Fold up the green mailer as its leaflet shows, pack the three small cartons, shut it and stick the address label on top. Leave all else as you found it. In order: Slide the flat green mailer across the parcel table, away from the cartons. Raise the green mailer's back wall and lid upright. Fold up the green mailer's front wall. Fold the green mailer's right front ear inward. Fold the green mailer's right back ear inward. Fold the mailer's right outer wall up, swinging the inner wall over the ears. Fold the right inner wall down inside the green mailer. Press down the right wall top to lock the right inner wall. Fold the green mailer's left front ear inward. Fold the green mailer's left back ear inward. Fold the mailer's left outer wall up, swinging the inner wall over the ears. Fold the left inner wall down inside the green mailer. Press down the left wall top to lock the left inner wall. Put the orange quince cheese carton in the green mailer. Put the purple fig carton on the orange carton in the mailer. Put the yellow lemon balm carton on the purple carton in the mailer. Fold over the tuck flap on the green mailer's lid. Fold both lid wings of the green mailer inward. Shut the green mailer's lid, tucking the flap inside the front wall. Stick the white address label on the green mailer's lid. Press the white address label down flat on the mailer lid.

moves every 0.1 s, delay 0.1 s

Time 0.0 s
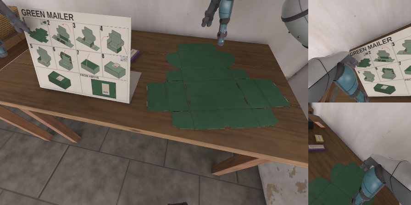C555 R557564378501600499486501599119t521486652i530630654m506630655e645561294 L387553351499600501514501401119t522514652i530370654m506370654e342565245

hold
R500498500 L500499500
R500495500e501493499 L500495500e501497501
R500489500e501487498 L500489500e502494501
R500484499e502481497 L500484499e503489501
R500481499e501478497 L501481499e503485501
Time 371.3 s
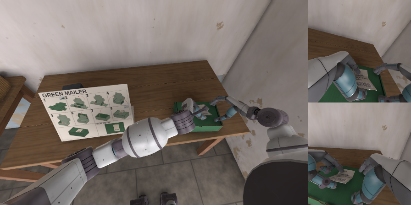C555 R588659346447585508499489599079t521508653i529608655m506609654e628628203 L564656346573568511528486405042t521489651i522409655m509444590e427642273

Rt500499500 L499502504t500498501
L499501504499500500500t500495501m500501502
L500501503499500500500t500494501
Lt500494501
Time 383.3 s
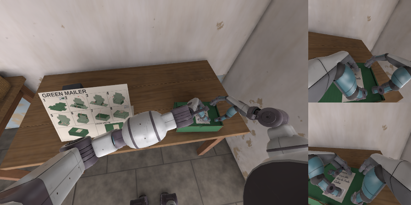C555 R587659345447584508499489599080t522507653i529608655m506608655e628628203 L570657344574567495505488401042t521485653i521399654m508445593e422636282

L475508501i500500501e477495495
L491512501500500500500i501500500e490499496
L501511500i501501500e500502497
hold
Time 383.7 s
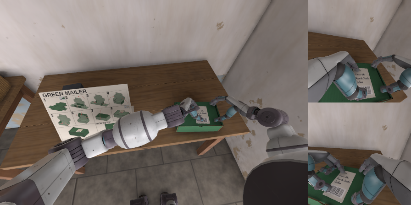C555 R588659346447585508499489599081t521507653i529608655m505608654e629628203 L563659344574567496505488401042t521485653i522400655m508445593e417635281

Li499499500
hold
Rm500501501 Li498498500
hold
Rm500500501
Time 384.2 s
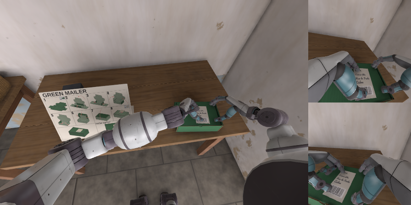C555 R588659346447585508499489599080t521507653i529608655m506609654e628628203 L562659345574567497505489401042t521485653i522400654m508445593e416635280

Li497498500
R500502500t499499500i500502500m499502501 L502503499t500501500i497497500
R500493500t499494500i500505500m499506501 L501493498t500505500i497492500
R502480498t500491500i500508500m499510501 L498480496t500507500i497489500
R506466491t500493500m500508500 L490465489i499492500e489491507
R511459482t501497500m501503499 L482458479i501498500e481489504
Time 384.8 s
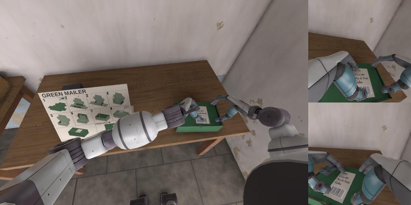C555 R588654344447584508499490600094t521501653i530614655m505616655e630625201 L561653342574568496505488401051t521490653i519390654m508445593e414634281

R513457476m501499499 L477458471i502502500e478491500
R514457475 L477459470e479492498
R514458475 L477460471e480492499
R514461478 L479462474i500501500e482491500
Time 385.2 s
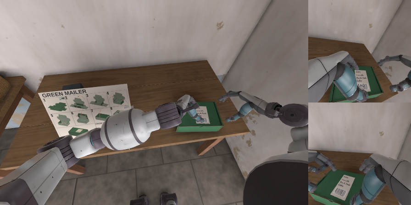C555 R594634334447585508499490600096t521500653i530616655m506617654e635618194 L551634331574568496505488401053t521492653i521391654m508445593e406630281

R509476485 L486475482
R503491494
hold
hold
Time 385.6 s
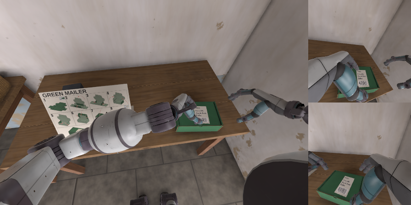C555 R596628330447585508499490600096t521500653i530616655m506617654e636616192 L548628326574568495505488401053t521492653i521392654m508445593e403629281

hold
hold
R500500499 L500500499
L500500499
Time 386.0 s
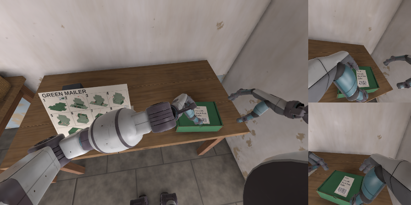C555 R596628331447584507499491600096t521500653i530616655m506617654e636616192 L548628326573568495505488401053t521492653i521392654m508445593e403629281

hold
hold
hold
hold
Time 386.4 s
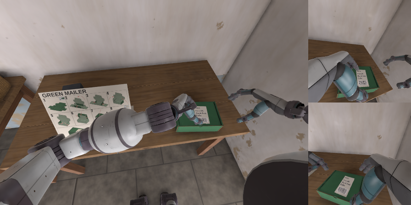C555 R596628330447584507499491600096t521500653i530616655m506617654e636616191 L548628326574568495505488401053t521492653i521392654m508445593e403629281

hold
hold
hold
hold
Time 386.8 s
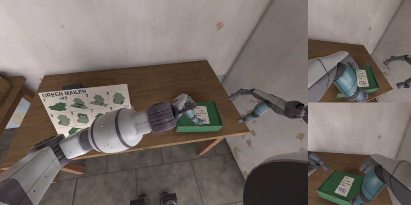C555 R596628330447584507499491600096t521500653i530616655m506617654e636616192 L548628326574568495505488401053t521492653i521392654m508445593e403629281

done
